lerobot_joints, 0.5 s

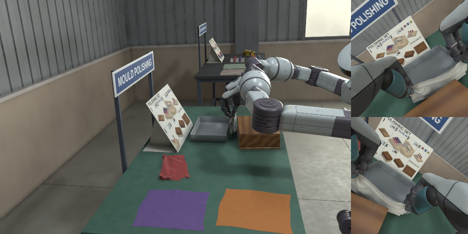R joints 125 75 -75 109 73 -73 35, 741 -435 143, 0 -1 -100, 100 -1 0, 0, tips 21 48 154, 32 62 155, 6 61 155. L joints 130 4 -81 91 57 -96 82, 744 -247 146, 1 0 -100, -100 1 -1, 0, tips 20 -47 154, 25 -64 155, 6 -60 153. Torso joints 291. Base. Camera 627 1549 733, 22 -92 -31, -98 -21 -6
{"right_j1.pos": 125.0, "right_j2.pos": 75.4, "right_j3.pos": -74.6, "right_j4.pos": 109.2, "right_j5.pos": 73.4, "right_j6.pos": -73.5, "right_j7.pos": 35.2, "right_grip.pos": 0, "right_thumb_x.pos": 20.6, "right_thumb_y.pos": 47.9, "right_thumb_z.pos": 154.2, "right_index_x.pos": 31.9, "right_index_y.pos": 62.3, "right_index_z.pos": 154.9, "right_middle_x.pos": 5.8, "right_middle_y.pos": 60.9, "right_middle_z.pos": 155.1, "left_j1.pos": 130.0, "left_j2.pos": 4.1, "left_j3.pos": -80.5, "left_j4.pos": 91.2, "left_j5.pos": 57.0, "left_j6.pos": -95.7, "left_j7.pos": 82.0, "left_grip.pos": 0, "left_thumb_x.pos": 19.7, "left_thumb_y.pos": -46.9, "left_thumb_z.pos": 154.2, "left_index_x.pos": 25.3, "left_index_y.pos": -64.1, "left_index_z.pos": 155.0, "left_middle_x.pos": 5.9, "left_middle_y.pos": -60.0, "left_middle_z.pos": 153.1, "t1.pos": 290.7, "forward.pos": 0.0, "left.pos": 0.0, "turn_left.pos": 0.0}

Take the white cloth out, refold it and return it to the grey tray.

{"right_j1.pos": 125.5, "right_j2.pos": 73.6, "right_j3.pos": -75.8, "right_j4.pos": 106.5, "right_j5.pos": 73.1, "right_j6.pos": -72.6, "right_j7.pos": 34.5, "right_grip.pos": 0, "right_thumb_x.pos": 23.8, "right_thumb_y.pos": 76.1, "right_thumb_z.pos": 143.2, "right_index_x.pos": 28.9, "right_index_y.pos": 46.3, "right_index_z.pos": 148.0, "right_middle_x.pos": 6.7, "right_middle_y.pos": 52.1, "right_middle_z.pos": 150.6, "left_j1.pos": 130.3, "left_j2.pos": 3.8, "left_j3.pos": -81.4, "left_j4.pos": 88.5, "left_j5.pos": 57.0, "left_j6.pos": -93.7, "left_j7.pos": 80.4, "left_grip.pos": 0, "left_thumb_x.pos": 24.1, "left_thumb_y.pos": -75.1, "left_thumb_z.pos": 143.4, "left_index_x.pos": 29.1, "left_index_y.pos": -44.0, "left_index_z.pos": 146.6, "left_middle_x.pos": 6.5, "left_middle_y.pos": -54.4, "left_middle_z.pos": 150.0, "t1.pos": 288.9, "forward.pos": 0.0, "left.pos": -0.1, "turn_left.pos": 0.0}
